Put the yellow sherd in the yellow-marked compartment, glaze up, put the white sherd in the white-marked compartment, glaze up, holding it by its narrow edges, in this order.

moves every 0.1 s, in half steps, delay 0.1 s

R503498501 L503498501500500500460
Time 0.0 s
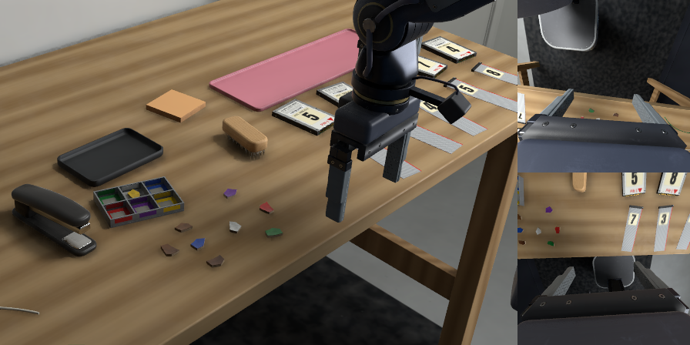C532 R556632525500600500564500576110e626538530 L542638458500600500436500423110e588527421

L488500509500502500460
L466504523501506502460
R502500499 L441508541501512502460
L418510556501516502460
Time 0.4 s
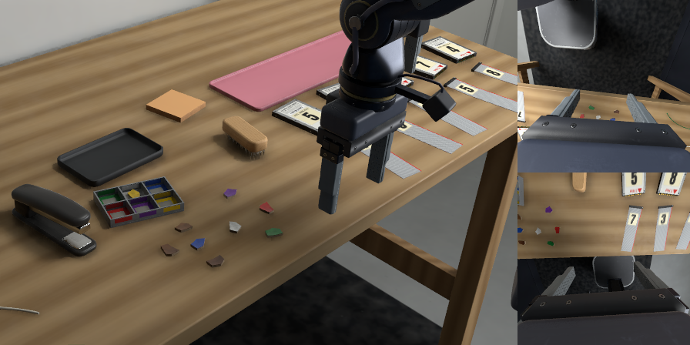C532 R556632525500600500565500576110e626538530 L535639463500600500432500427073e580529425

L408512562500516500460
L403512566501514502460
L405514565501514502460
L406514563501516504470
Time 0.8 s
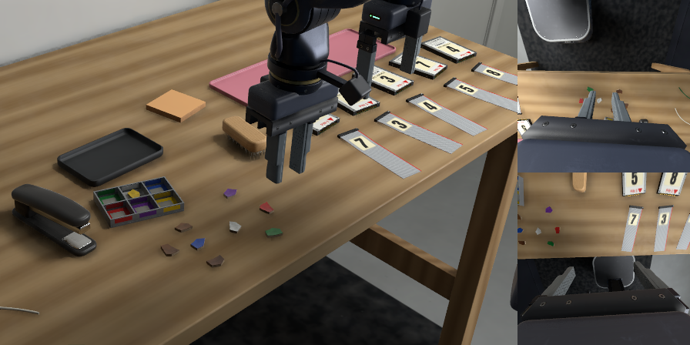C532 R556632525500600500564500576110e626538530 L516641475500600500425500434022e567534434

L404516564501516504500
L403518566501516502500
L404522564499516503500
L407524560500516504500
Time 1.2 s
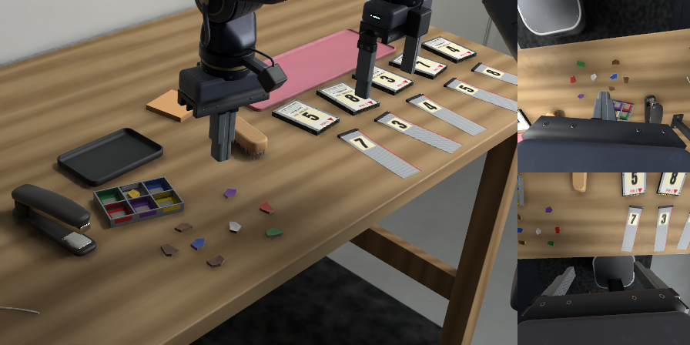C532 R556632525500600500565500576110e626538530 L495646489499600501418500443000e551545446

L408528562501518504500
L408534562501518504500
L420538553501518504500
L437542543501520504500
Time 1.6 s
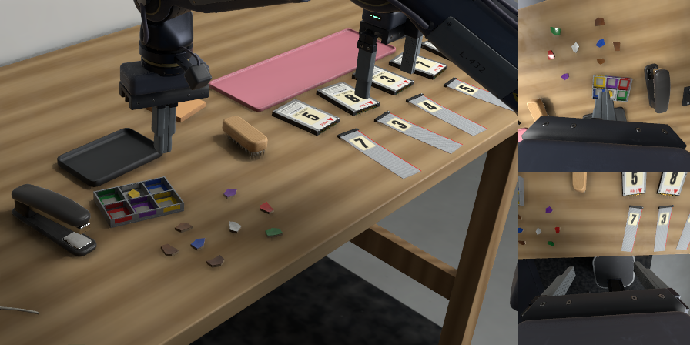C532 R556632525500600500565500576110e626538530 L475653503498600501411499454000e539563459

L455542529500516504500
L476538515499508503500
L491524505
L498510501
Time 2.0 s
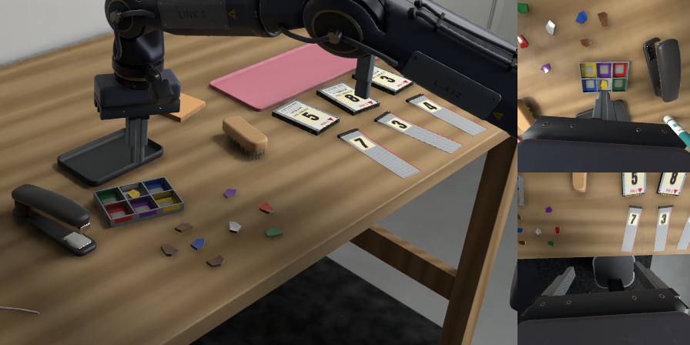C532 R556632525500600500565500576110e626538530 L467662508497600501407498463000e533582468

L500498500501500502500
hold
L504498499
hold
L504502499
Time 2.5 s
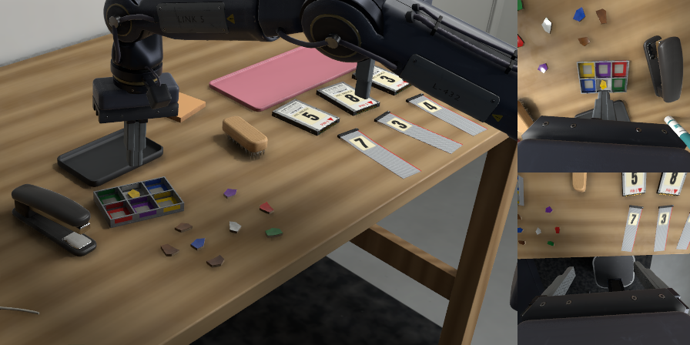C532 R556632525500600500565500576110e626538530 L466662508497600501407497463000e533582467

L504516499499500498500
L506534498499500496500
L506544500499500496500
L506542500
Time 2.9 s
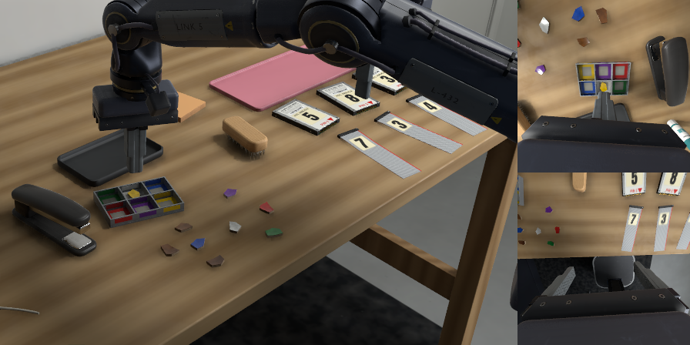C532 R556632525500600500565500576110e626538530 L467666508498600501407499463000e532585468

L504534499499500498500
L504528499
L503518501
L502510499
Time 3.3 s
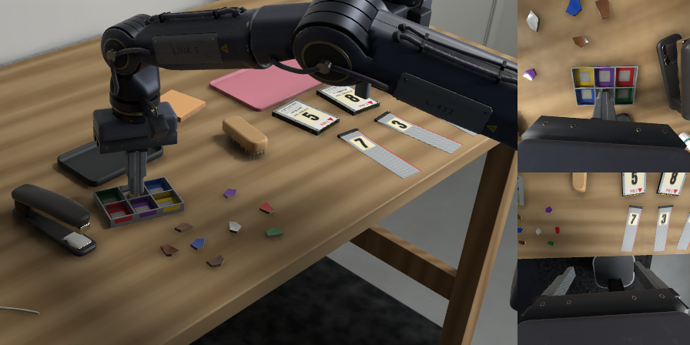C532 R556632525500600500565500576110e626538530 L467675508500600500407500463000e531591469

hold
hold
L504500499500502500500
L504500500500512500500
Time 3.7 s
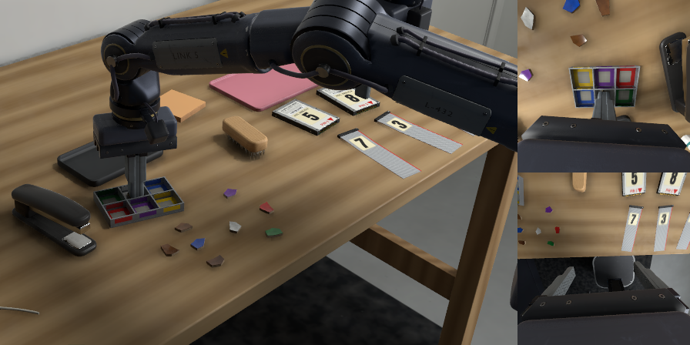C532 R556632525500600500565500576110e626538530 L467676508500600500407500463000e531591469

L504502500498528501500
L504502500498552501500
L504502500500574500500
L504502500500586500500
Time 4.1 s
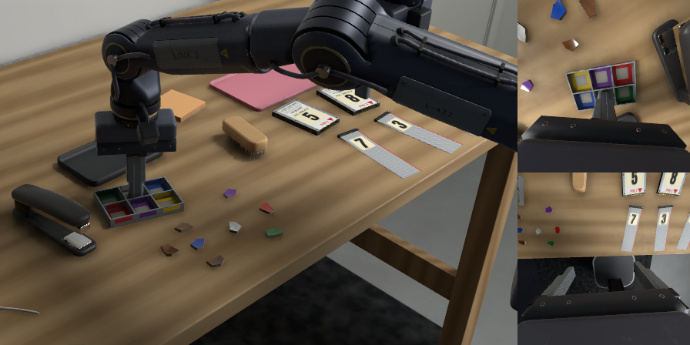C532 R556632525500600500564500576110e626538530 L467676508499600500401499483000e531592469

L504502499500594500500
L504502500500594500500
L504502500500592500500
L504502500500588500500
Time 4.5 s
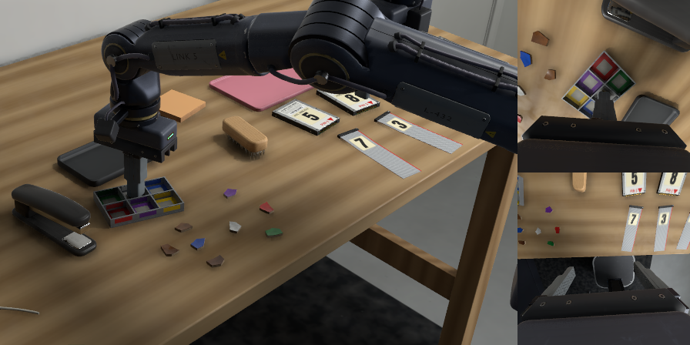C532 R556632525500600500565500576110e626538530 L467676508500600500416500555000e530592467

L504502500500578500500
L504502500500556500500
L504500500500530500500
L504494500500514500500
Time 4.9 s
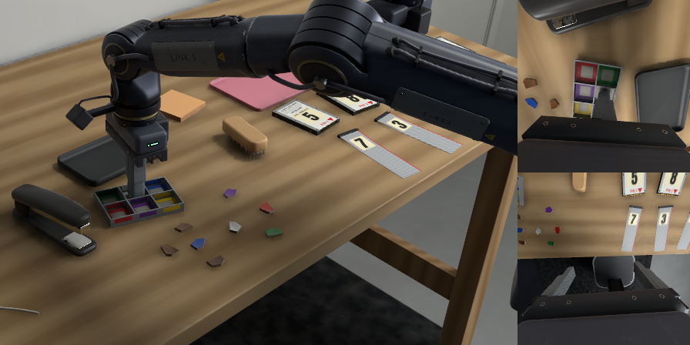C532 R556632525500600500565500576110e626538530 L467676508500600500452500588000e530593467

L502488499499504503500
L502482499491500516500
L502482499483498530500
L497482499476498545500
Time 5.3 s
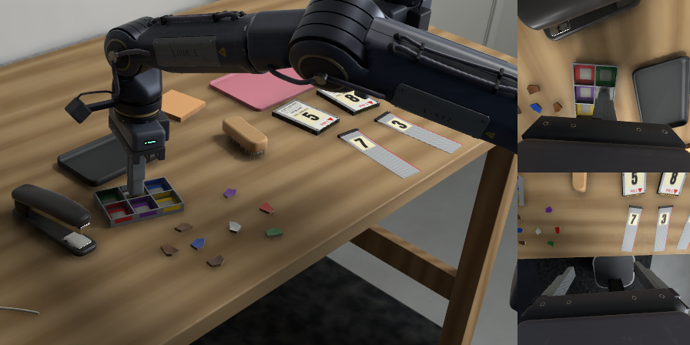C532 R556632525500600500565500576110e626538530 L467675508495600498455500589000e530589467

L492484495472498555500e536442546
L489488493469498559500
L489492493469498559500
L490496495472500551500
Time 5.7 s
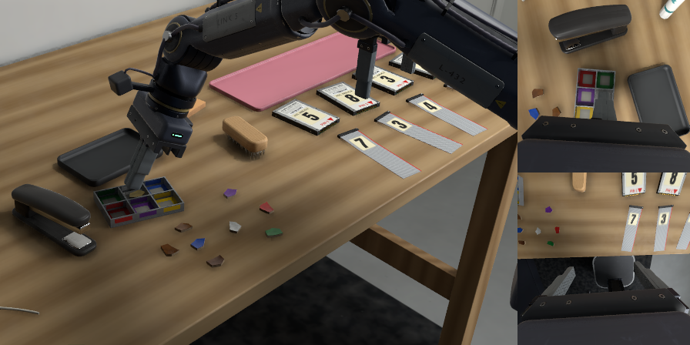C532 R556632525500600500565500576110e626538530 L465672507460589479454500589000e538577476

L492500496479500542513
L497506497486500526500
L499508498492500514500
hold
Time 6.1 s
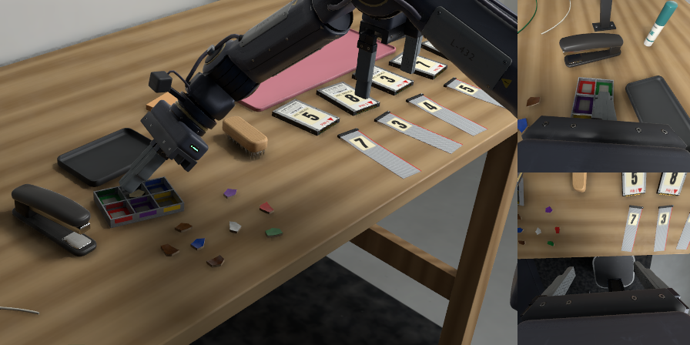C532 R556632525500600500564500576110e626538530 L463673506436569466454500589002e546579490

hold
L502498499501500502500
hold
hold
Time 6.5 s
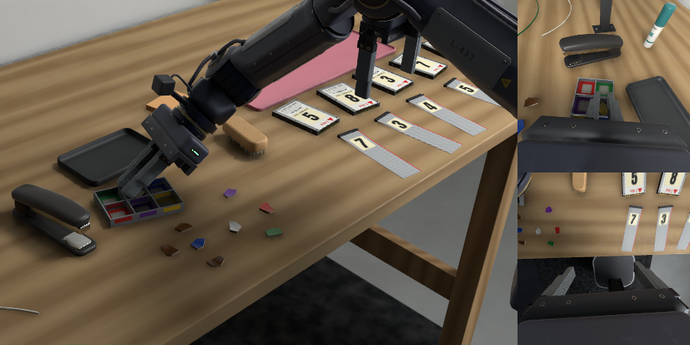C532 R556632525500600500565500576110e626538530 L463673506434567465453500588013e547580492

hold
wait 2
L504496499
hold
hold
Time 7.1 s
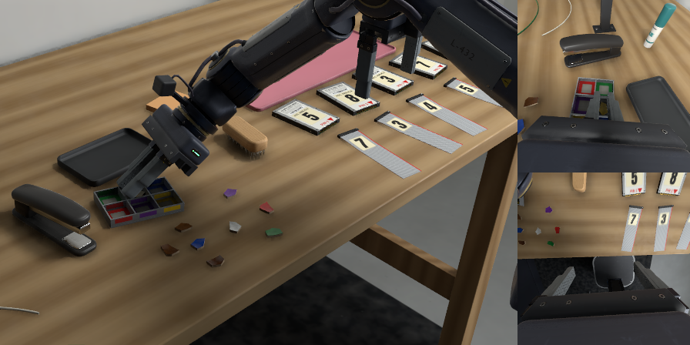C532 R556632525500600500565500576110e626538530 L463673506434567465453500588013e547579492

hold
L504504500
L505510502501498497500
L505510502506498487500
L507504502511500479500
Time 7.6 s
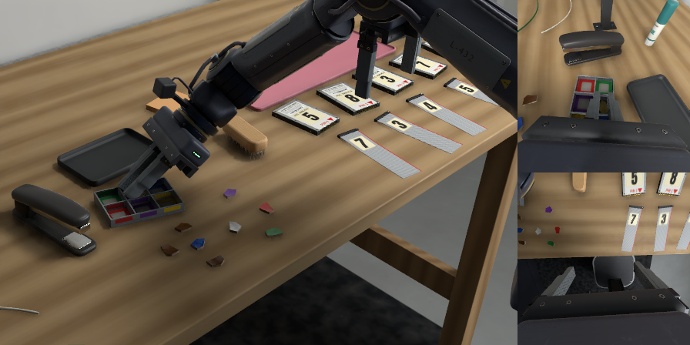C532 R556632525500600500564500576110e626538530 L463675506436568466453500588013e547580492

L507500502514500475500
L505500502512500476500
L503498501509500484500
hold
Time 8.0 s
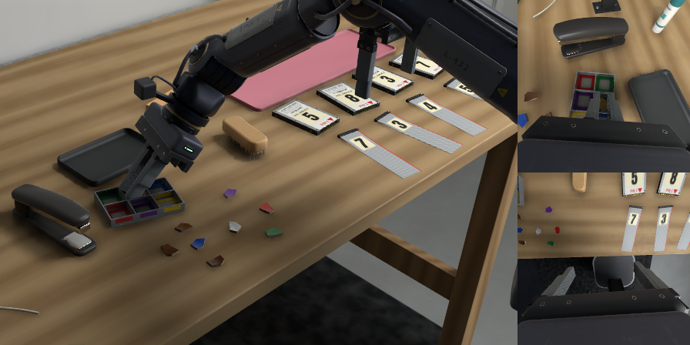C532 R556632525500600500565500576110e626538530 L464675507449581472452500588013e541579484

L504498500501500497500
hold
L502498499500500500497
L502498499500500500497
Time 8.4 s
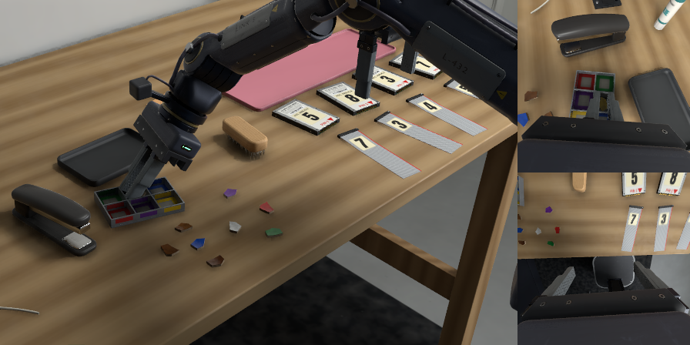C532 R556632525500600500565500576110e626538530 L464675507450582473453500588013e540579482

L502498499500500500497
L502498499500500500497
hold
hold
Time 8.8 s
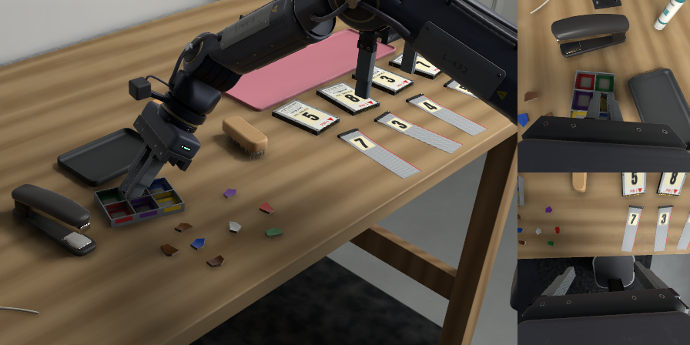C532 R556632525500600500565500576110e626538530 L464675507450583473453500588012e540579482

L502490499
L501482497
L499474498
L501468497499500503500
L513468495495500510500
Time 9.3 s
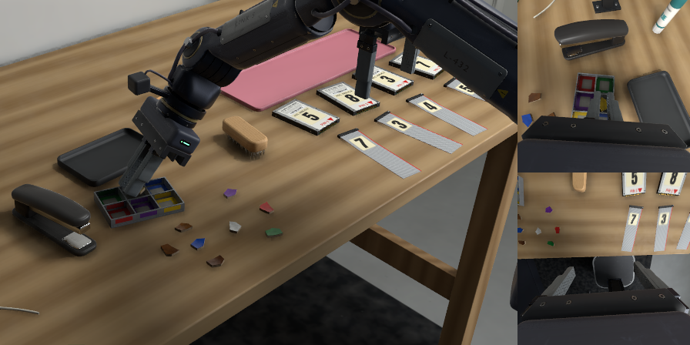C532 R556632525500600500565500576110e626538530 L464673506450583473453500588012e541577481

L530474489490500519500
L546484485489500521500
L549492482489500521500
L541504485490500519500
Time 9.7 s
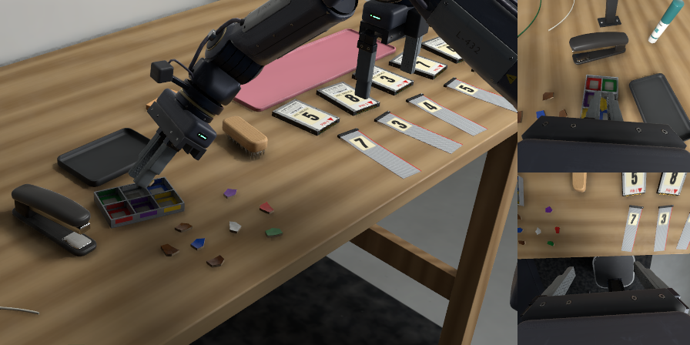C532 R556632525500600500565500576110e626538530 L470667504440573468453500588012e550568488

L528510490492500514500
L515508494
hold
hold
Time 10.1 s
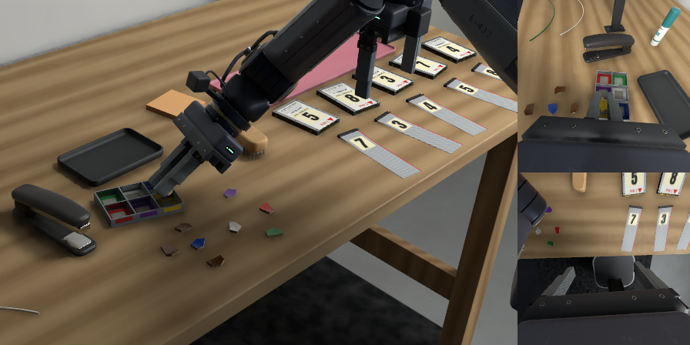C532 R556632525500600500564500576110e626538530 L475669502434567465453500588012e553569492

hold
L503500501
L504506500
L504510500
L504510500
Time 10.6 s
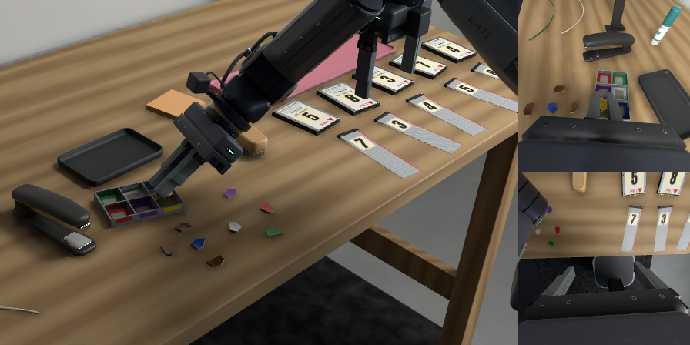C532 R556632525500600500565500576110e626538530 L475670502435567465453500588012e553569492

L504508500
L504508500
L505508502
L505508502
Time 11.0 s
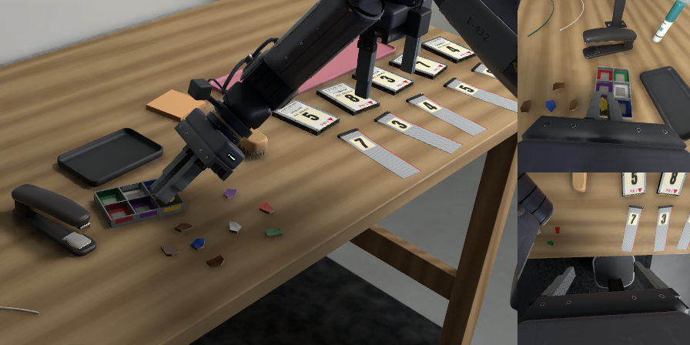C532 R556632525500600500565500576110e626538530 L476672502435567465453500588012e553571493

L504506500
hold
L502500499500500500505
hold
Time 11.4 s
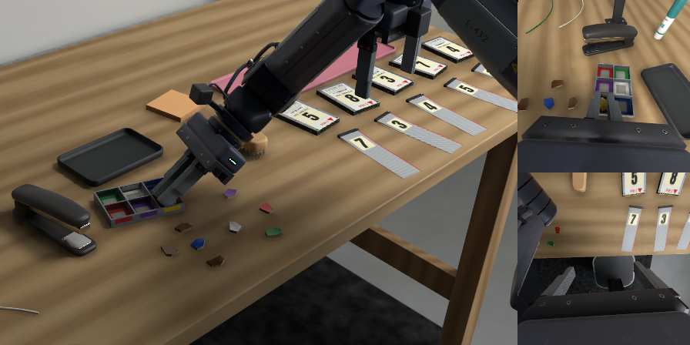C532 R556632525500600500565500576110e626538530 L476674502435567465453500588012e553572494

hold
hold
hold
hold
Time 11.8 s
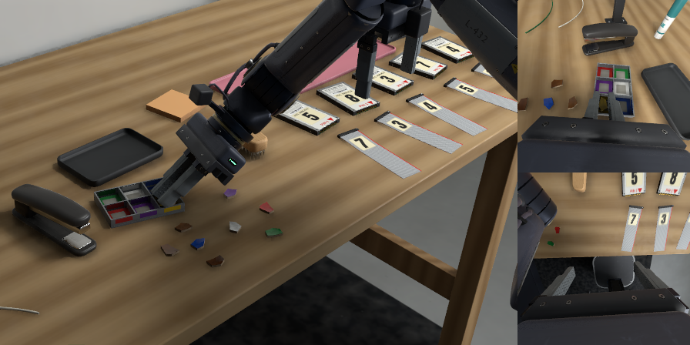C532 R556632525500600500565500576110e626538530 L476674502435567465453500588015e553572494

L502498499500500500497
hold
hold
hold
hold
